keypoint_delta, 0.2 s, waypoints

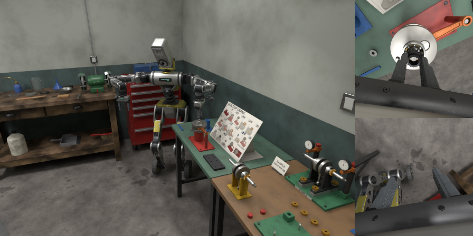R -479 718 1945, 0 100 0, -97 0 23, 70. L 146 647 1577, 0 100 0, -39 0 -92, 24. Base. Camera 850, -1 39 92, 100 2 0

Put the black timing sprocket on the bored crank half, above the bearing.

R500500500 L500500500503500509497500491 B500500500
